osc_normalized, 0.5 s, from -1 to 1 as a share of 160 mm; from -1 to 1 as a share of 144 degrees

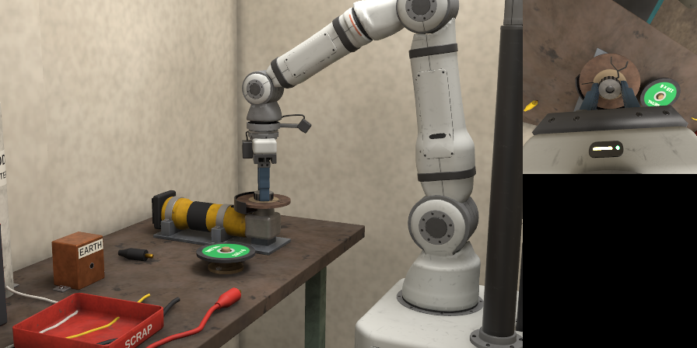R 442 8 958, 0 0 -100, -52 85 0, 39. Camera -270 1374 1313, 46 -87 -20, -89 -47 0

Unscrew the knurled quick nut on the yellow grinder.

[0.003, -0.004, 0.002, 0.000, 0.002, 0.126, 0.46]
